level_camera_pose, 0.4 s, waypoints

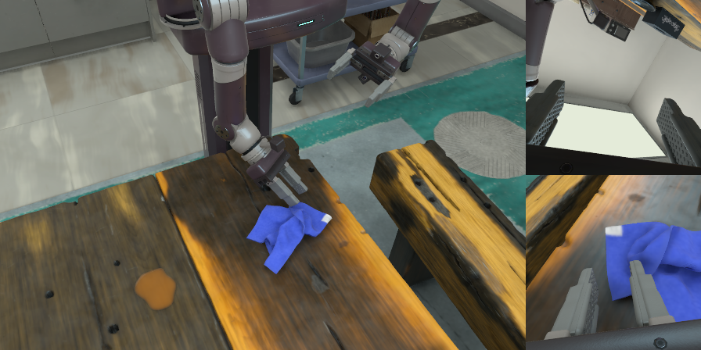R 78 822 734, 66 65 -37, -49 0 -87, 34. L 194 608 859, -64 7 -77, 75 27 -60, 94. Camera 865, 0 72 70, 100 0 0
R519706434566565463451500413034 L548652465436507423575527440094

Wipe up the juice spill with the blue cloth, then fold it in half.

R520708434566565463451500413034
